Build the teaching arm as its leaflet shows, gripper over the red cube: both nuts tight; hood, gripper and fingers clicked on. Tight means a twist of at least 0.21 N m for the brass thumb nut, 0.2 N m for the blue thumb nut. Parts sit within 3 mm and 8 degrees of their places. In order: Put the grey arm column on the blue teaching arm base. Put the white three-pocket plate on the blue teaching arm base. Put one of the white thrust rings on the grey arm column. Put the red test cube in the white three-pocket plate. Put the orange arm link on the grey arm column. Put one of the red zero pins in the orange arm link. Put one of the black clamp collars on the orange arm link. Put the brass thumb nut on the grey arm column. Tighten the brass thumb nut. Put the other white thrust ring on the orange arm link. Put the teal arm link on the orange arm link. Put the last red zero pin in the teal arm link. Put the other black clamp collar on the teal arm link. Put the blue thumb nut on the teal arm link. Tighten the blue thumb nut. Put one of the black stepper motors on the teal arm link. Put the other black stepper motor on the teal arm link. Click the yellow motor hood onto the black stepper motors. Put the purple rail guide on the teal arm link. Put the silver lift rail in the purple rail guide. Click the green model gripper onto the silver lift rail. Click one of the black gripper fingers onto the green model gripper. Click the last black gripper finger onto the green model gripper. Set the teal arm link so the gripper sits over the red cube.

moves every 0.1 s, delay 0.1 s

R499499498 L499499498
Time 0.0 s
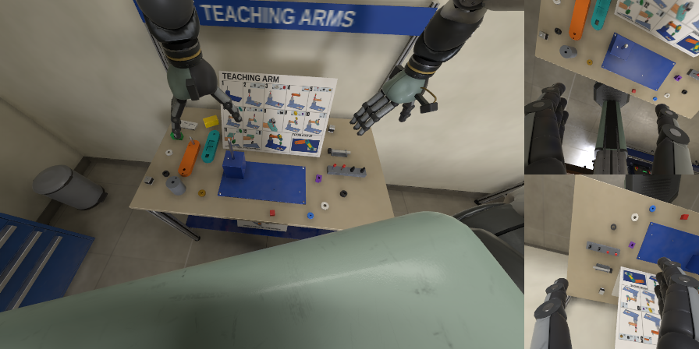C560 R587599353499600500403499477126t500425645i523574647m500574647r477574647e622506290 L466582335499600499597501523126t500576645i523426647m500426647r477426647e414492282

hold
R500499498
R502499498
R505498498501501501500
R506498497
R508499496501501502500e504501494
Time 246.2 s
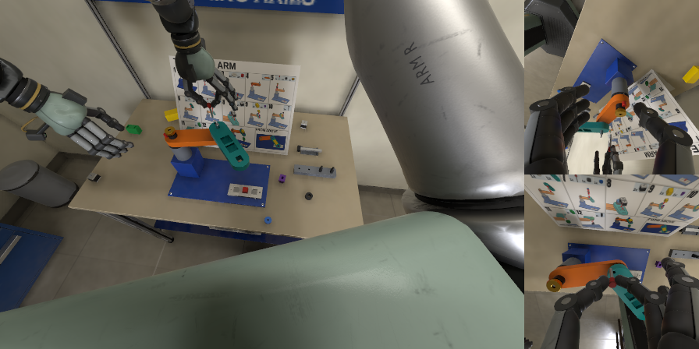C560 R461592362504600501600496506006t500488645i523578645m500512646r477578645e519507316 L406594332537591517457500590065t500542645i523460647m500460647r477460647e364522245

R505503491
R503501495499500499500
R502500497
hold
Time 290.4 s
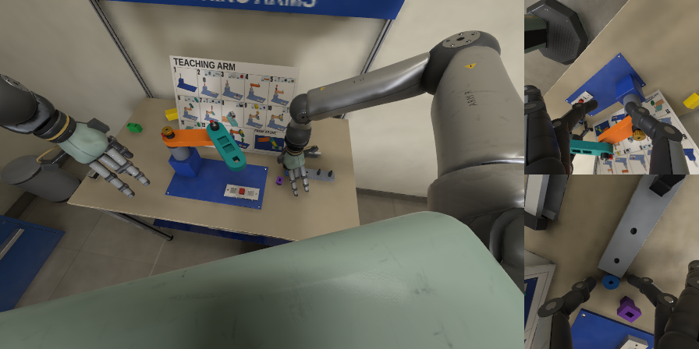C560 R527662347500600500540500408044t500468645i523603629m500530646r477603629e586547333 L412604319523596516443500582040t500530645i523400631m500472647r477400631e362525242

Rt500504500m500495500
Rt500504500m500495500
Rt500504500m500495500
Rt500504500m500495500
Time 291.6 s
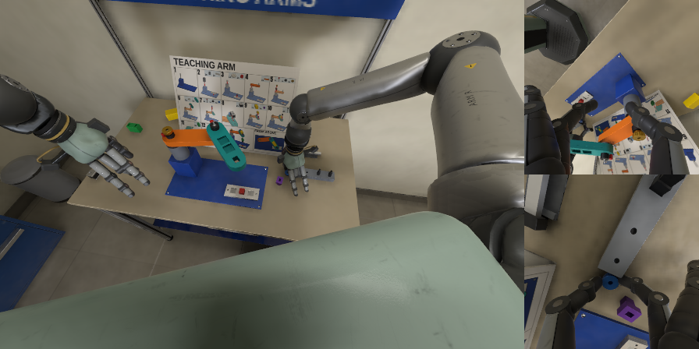C560 R527662347500600500540500408021t500478644i523600631m500516646r477600631e586547333 L412604319523596515443500582040t500530645i523400631m500472647r477400631e362525242

R501496499t500516494i500494505m500478490r500493505
R501491499i500494505r500495503
R500487500i500493505r500496503
R500485500i500493504r500494504
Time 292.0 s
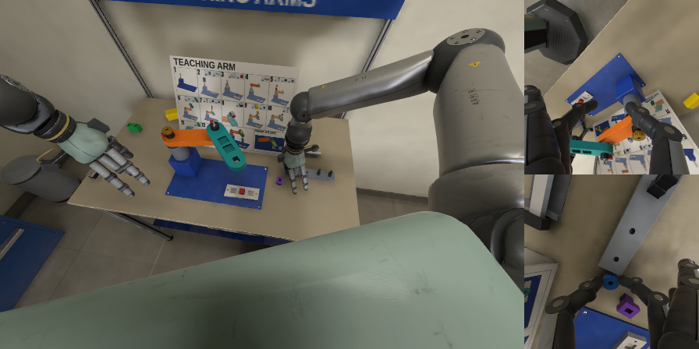C560 R527660347500600500540500408020t500479644i523594637m500516646r477591638e587546333 L412604319523596515443500582040t500530645i523400631m500472647r477400631e362525242

R501486499i500493504r500494504
R501489498i500493504r500497502
R501494499i500493504r500499500
Ri500493504
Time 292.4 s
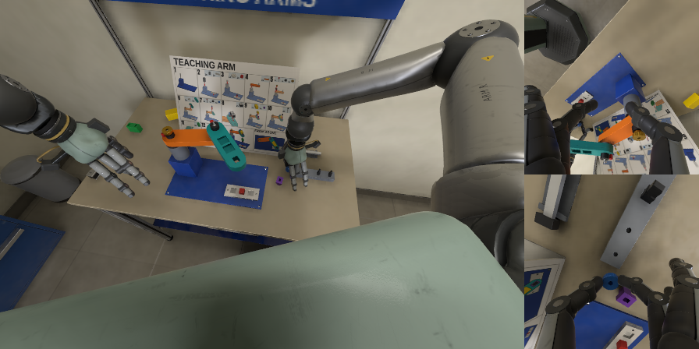C560 R527655347500600500540501408020t500479644i523585642m500516646r477586642e588543332 L412604319523596516443500582040t500530645i523400631m500472647r477400631e362525242

hold
Ri500496502r500496502
R500499499
R498494499r500495503
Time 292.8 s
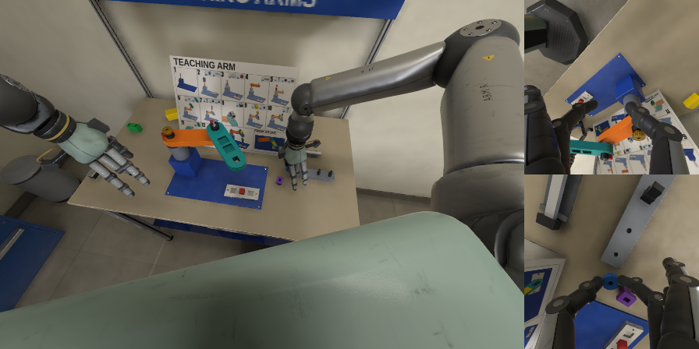C560 R527655347500600500540500408020t500479644i523579645m500516646r477584642e588543332 L412604319523596515443500582040t500530645i523400631m500472647r477400631e362525242

R495488500
R491481500500499500500
R487474500
R483466501500498500500
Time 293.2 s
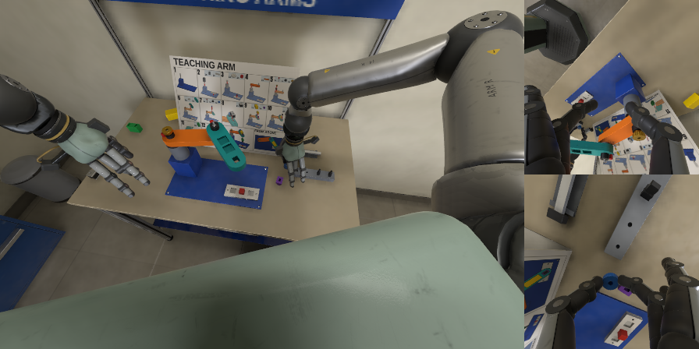C560 R523649347500600500541500409020t500479644i523578645m500516646r477581644e587541332 L412604319523596515443500582040t500530645i523400631m500472647r477400631e361525242

R479458501500497500500
R477454501500497500500
R476451502500497501500e482473499
R476451502500497501500e480463495
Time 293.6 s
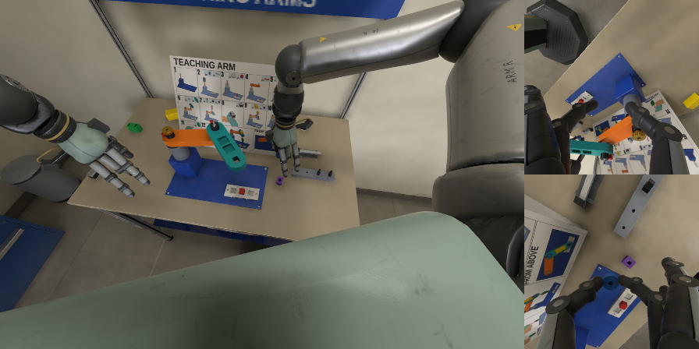C560 R514630348500600501544501410020t500479644i523578645m500516646r477580645e582532332 L412604319523596515443500582040t500530645i523400631m500472647r477400631e362525242

R476450502499497501500e477461493
R475452502499497500500e476465492
R472453502500497500500e472465490
R468457503500497501500e468470490
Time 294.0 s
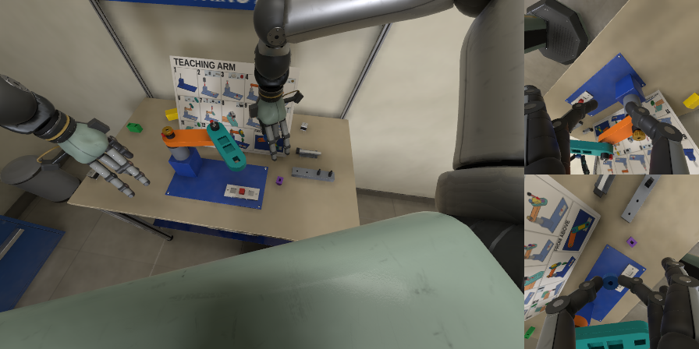C560 R503609349499600500548500413020t500479644i523578645m500516646r477580645e573515329 L412604319523596516443500582040t500530645i523400631m500472647r477400631e362525242

R463462504500496501500
R457473504
R453482504500497500500e450486491
R456491504e452490490
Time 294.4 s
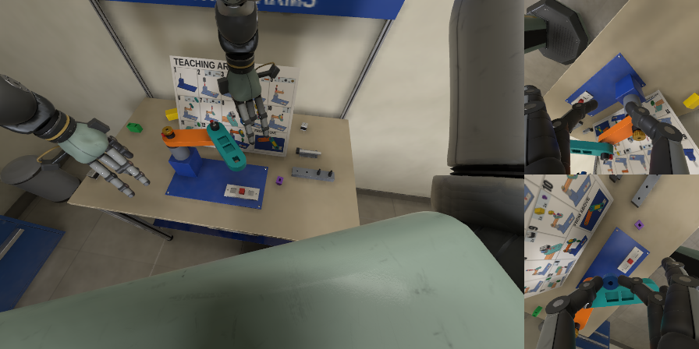C560 R485595351498600500552500415020t500479644i523578645m500516646r477580645e558505326 L412604319522596516443500582040t500530645i523400631m500472647r477400631e362525242

R462496504501498501500e459500494
R469499503
R476499503501499501500
R483499502
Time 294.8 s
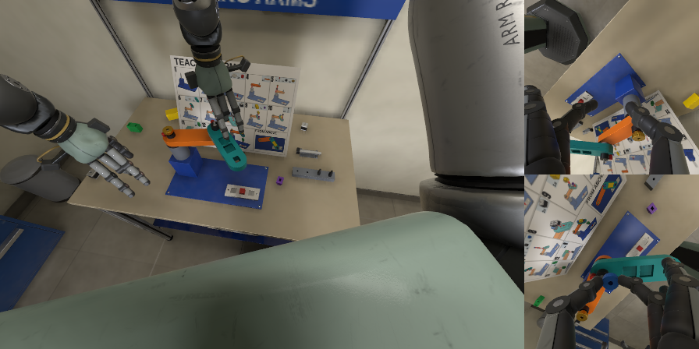C560 R469593353498600500555501416020t500479644i523578645m500516646r477580645e540503322 L412604319523596516443500582040t500530645i523400631m500472647r477400631e362525242

R489499500
R495499499
hold
hold
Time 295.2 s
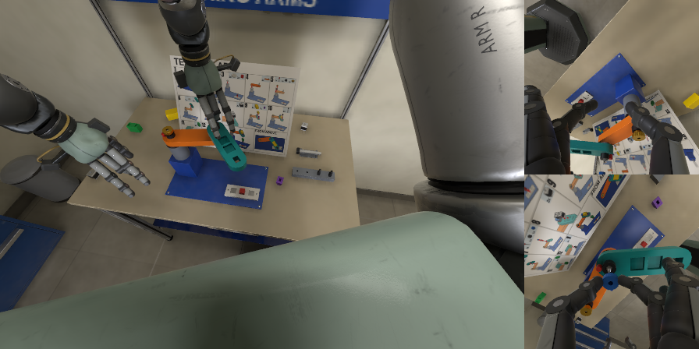C560 R464593353498600501555501417020t500479644i523578645m500516646r477580645e534504321 L412604319523596516443500582040t500530645i523400631m500472647r477400631e362525242

hold
hold
hold
hold
R501504500
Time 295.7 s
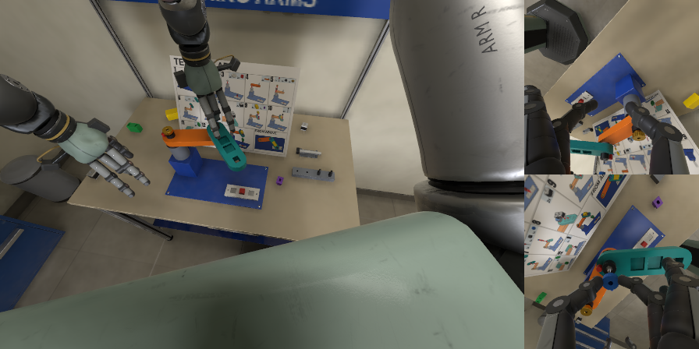C560 R464593353498600501555502417020t500479644i523578645m500516646r477580645e534504321 L412604319523596516443500582040t500530645i523400631m500472647r477400631e362525242

R501508501500499499500
R501509501
R501507501500500499500
R501504500
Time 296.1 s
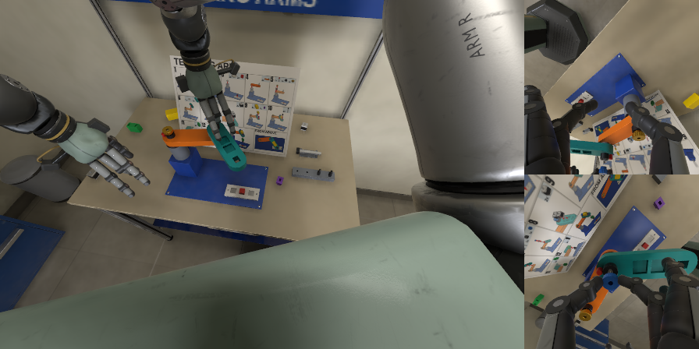C560 R464596354499600500556501417020t500479644i523578645m500516646r477580645e532506321 L412604319523596516443500582040t500530645i523400631m500472647r477400631e362525242

hold
hold
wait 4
R502501499499500500500
R501503498498500499500
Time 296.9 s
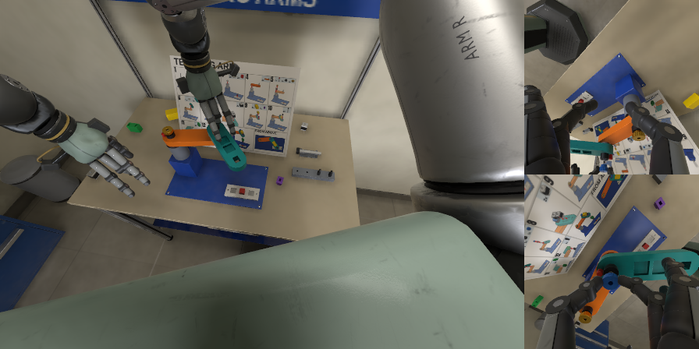C560 R464597354500600500556501417020t500479644i523578645m500516646r477580645e531507321 L412604319523596516443500582040t500530645i523400631m500472647r477400631e362525242

R501505498
R501504499
R502502499
hold
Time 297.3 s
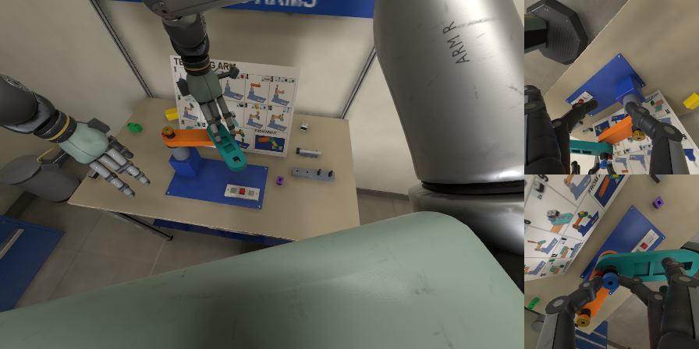C560 R463599354501600499556498417020t500479644i523578645m500516646r477580645e530508322 L412604319523596516443500582040t500530645i523400631m500472647r477400631e362525242

R502499499
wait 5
R503499499
hold
hold
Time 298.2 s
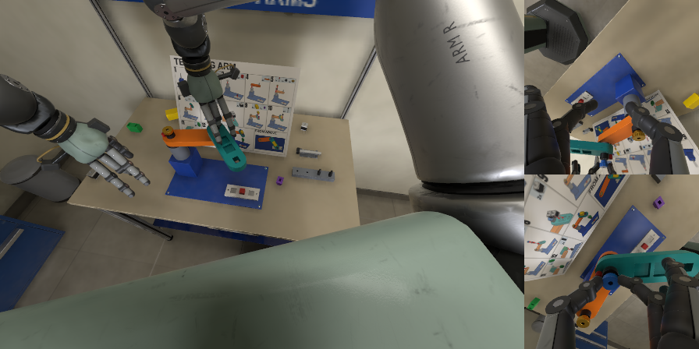C560 R464600354501600499556499417020t500479644i523578645m500516646r477580645e531508322 L412604319523596516443500582040t500530645i523400631m500472647r477400631e362525242

Rt500512496m500484494 Lt500499500m500501500
Rt500504499m500494498
Rt500499500m500501500
hold
Rt500499500
Rm500501500
Rt500497500m500503500
Rt500496500m500504500
Rt500496500
Rt500498500i500508496m500504500r500507496
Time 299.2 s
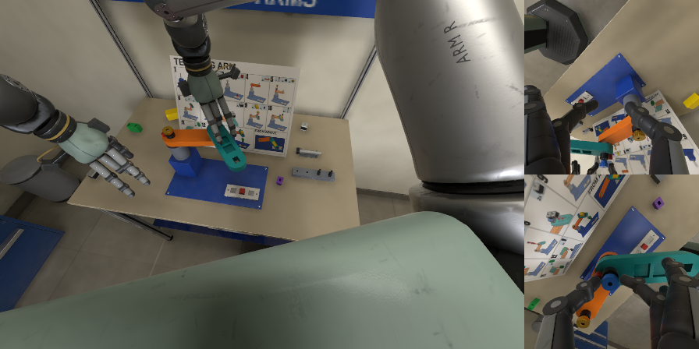C560 R464599354501600499556498417029t500474645i523578645m500520646r477580645e531508322 L412604319523596515443500582038t500529645i523400631m500473647r477400631e362525242

Ri500514492m500504500r500512493
Rt500501500i500518488r500513492
Ri500516489r500512492
Ri500511491r500509493
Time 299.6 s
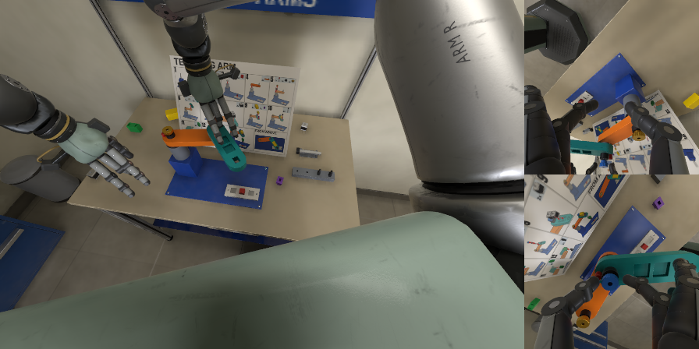C560 R464599354501600499556498417034t500473645i523593637m500524646r477592638e531508322 L412604319523596516443500582038t500529645i523400631m500473647r477400631e362525242

Ri500507495r500508494
hold
R502498499i500502498
R502495499r500503497
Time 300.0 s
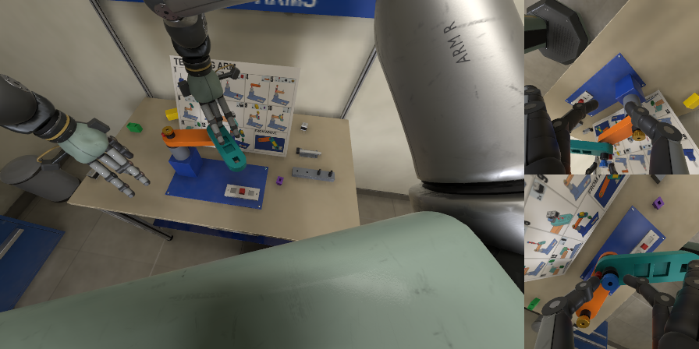C560 R464599354501600499556498417034t500474645i523602630m500525646r477600632e531508322 L412604319523596516443500582038t500529645i523400631m500473647r477400631e362525242

R502491499t500498500m500503500
R502486497501501501500t500494500i500501499m500506500
R504483495501503501500t500491500m500509500
R508488489502509501500t500488500m500511500
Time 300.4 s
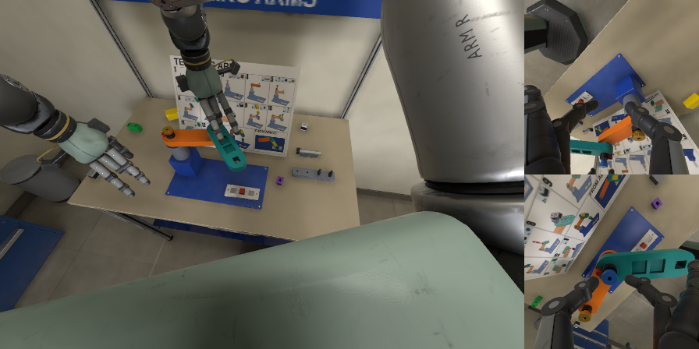C560 R464595354500600499555500416040t500471645i523602629m500528646r477602630e532506321 L412604319523596515443500582038t500529645i523400631m500473647r477400631e362525242

R511495484503515502500t500488500m500512500
R513501482503520503500t500487500m500512500
R513503481503523504500t500487500m500512500
R513504481504526505500t500489500m500510500
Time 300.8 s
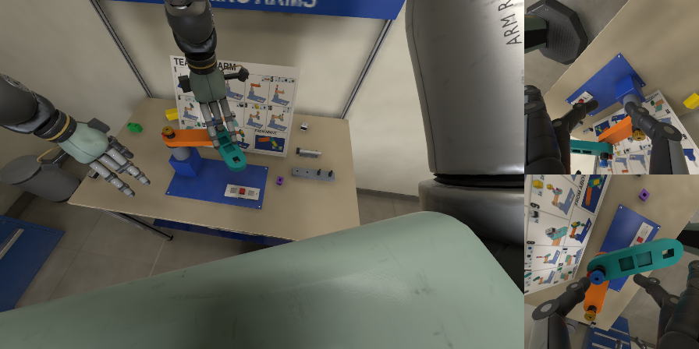C560 R468594348497600504532505406066t500458645i523603629m500542646r477602629e540505323 L412604319523596516443500582038t500529645i523400631m500473647r477400631e362525242

R513504480504529506500e523502505
R514504479504530507500e521494499 L504496501500499500500
R514504478503532508500e521495499 L508493503499497500500
R515505478503533509500 L513488506498494500500
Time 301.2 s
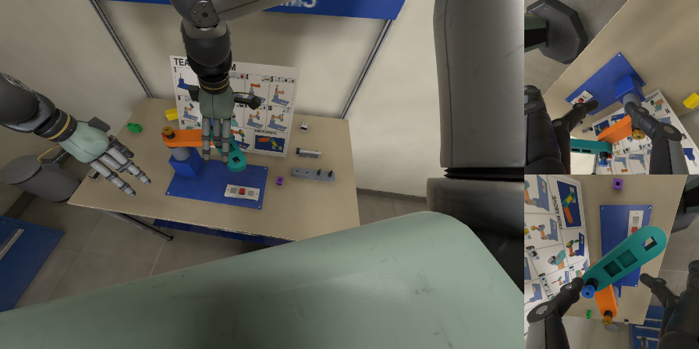C560 R474596339491599513488512401082t500449645i523603629m500549646r477602629e551504325 L413603320523596516442501581038t500529645i523400631m500473647r477400631e362525242

R515504480502532510500t500499500 L517484510497491500500
R514504480502531511500 L521480514496487501500
R514505480501529511500 L524477516494483501500
R513504481501524509500e509502501 L528473518493478501500
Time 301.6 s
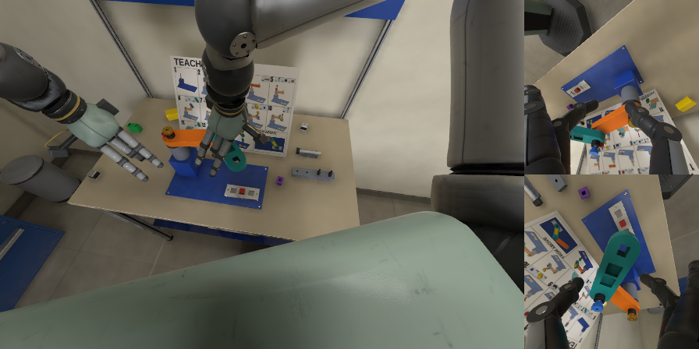C560 R479598331484596523442510419083t500449645i523603629m500549646r477602629e560506326 L420596325520597514429504570038t500529645i523400631m500473647r477400631e366519250

R511503482500521508500e506499499 L533472521492474502500
R510502485500517507500 L537475523492471502500e542469539
R509502487500513506500 L541480526492468502500e549469539
R508502490500508504500 L542490527493469503500e550480541
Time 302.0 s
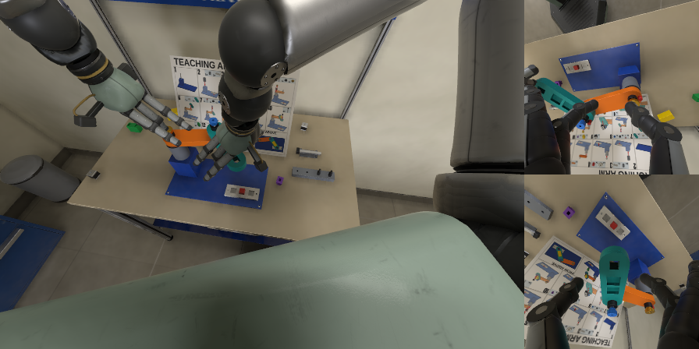C560 R484599324481594528420502440083t500449645i523603629m500549646r477602629e563506326 L434585335512599508407509535038t500529645i523400631m500473647r477400631e380507266

R505502493500505502500 L541500526494470504500e552487539
R502501496500503501500 L536508524495474503500e547495534
L531513520497477503500e540504531
L527514517498481503500e534509527
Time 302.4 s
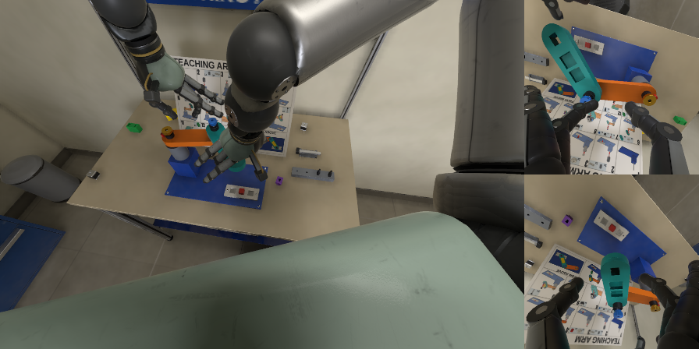C560 R485600321480593530416499446083t500449645i523603629m500549646r477602629e562506326 L450586346505600503400505492038t500529645i523400631m500473647r477400631e401500282

L523513515498485502500
L520510512499488501500
L517508509500491501500e523504512
L512506507500494501500e520500507
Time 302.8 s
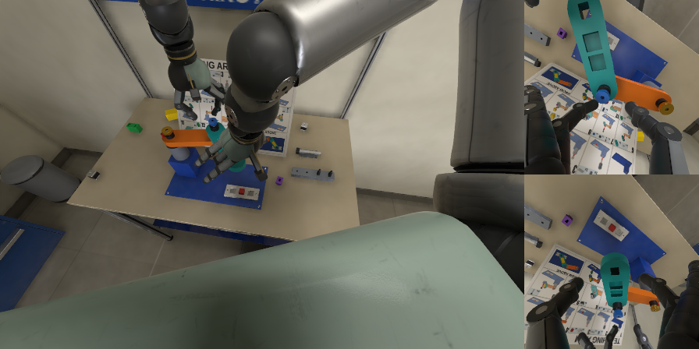C560 R485600321480593530416499446083t500449645i523603629m500549646r477602629e562506325 L460592353501600500405501470038t500529645i523400631m500473647r477400631e415504292

L508503504500497501500e514500504
Le508500503
R500499499 L500500499
L499500499
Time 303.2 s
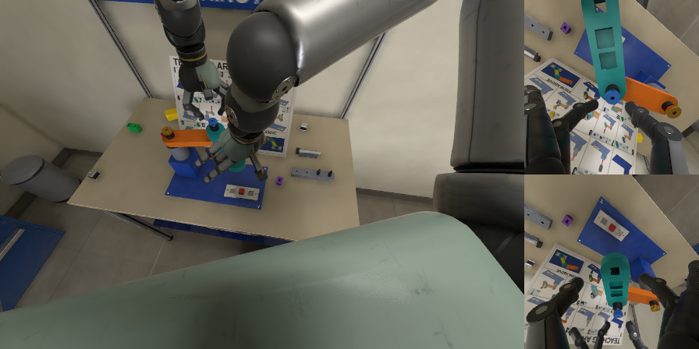C560 R485600321480593530416499446083t500449645i523603629m500549646r477602629e562506326 L463593355500600500406500466038t500529645i523400631m500473647r477400631e421504294

hold
hold
hold
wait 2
R498499498 L499499498
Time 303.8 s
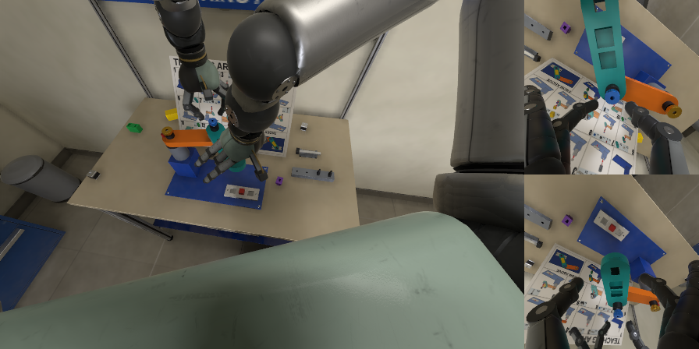C560 R485600321480593530416499446083t500449645i523603629m500549646r477602629e562506326 L463593355500600500406500466038t500529645i523400631m500473647r477400631e421504294

hold
hold
hold
hold
L501502497t500498499i500498498m500502499r500498498
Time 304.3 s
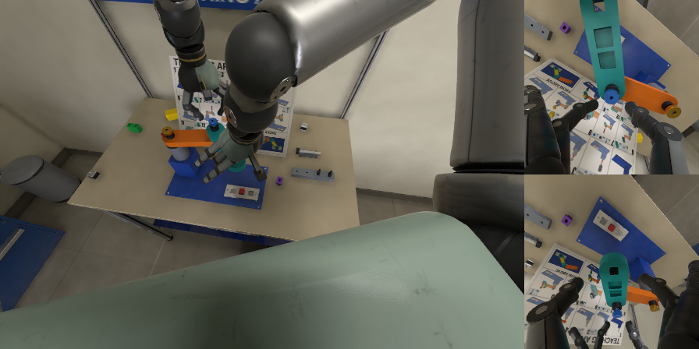C560 R484600321480593530416499446083t500449645i523603629m500549646r477602629e562506326 L463593355500600500406500466038t500529645i523400631m500473647r477400631e421504294

L501505496t500493498i500499499m500509498r500499499
L500508497t500497500i500498498m500502500r500498498
L500510498t500496499m500505499
L500509498t500501501i500496496m500498501r500496496
